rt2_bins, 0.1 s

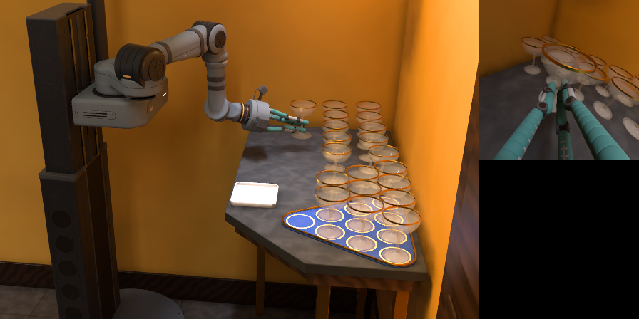R 561 305 83, 87 40 -28, 43 -35 83, 15. Base. Camera 672 -1604 801, -15 90 -40, 99 17 1

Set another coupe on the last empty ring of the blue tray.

0 129 109 128 128 128 128 235 128 128 128
